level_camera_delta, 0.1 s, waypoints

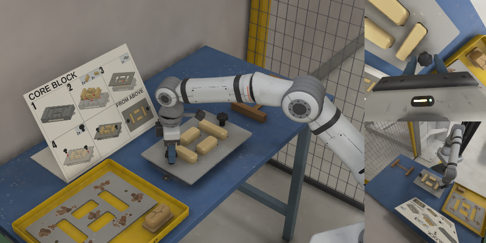R -39 1037 1238, 0 100 0, 9 0 -100, 46. Base. Camera 1124, 0 59 80, 100 1 0

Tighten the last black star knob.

R499500500500439500501 B500500500
